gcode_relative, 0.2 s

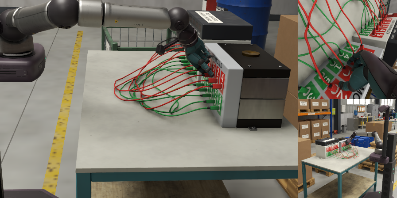R 740 -198 131, 66 -29 -70, 4 94 -35, 39, tips 15 9 125, 15 83 126, 6 43 74, -10 41 65, -22 40 58. Base. Camera 358 -1601 574, 12 93 -36, 99 -11 5

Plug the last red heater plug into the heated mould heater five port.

G91 G1 X-17.1 Y5.5 Z12.1 A0.0 B0.0 C0.0 S40.5
